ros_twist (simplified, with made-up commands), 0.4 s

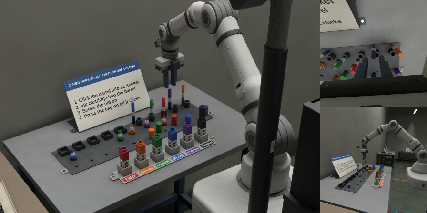R 688 -60 120, 0 0 -100, 7 -100 0, 26. Base. Camera -820 907 1036, 74 -45 -49, -52 -85 -1

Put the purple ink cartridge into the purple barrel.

twist: {linear: {x: -0.002, y: -0.001, z: -0.048}, angular: {x: 0.00, y: 0.00, z: 0.00}}
gripper: {position: 0.026}
cmd_vel: {linear: {x: 0.000, y: 0.000}, angular: {z: 0.000}}
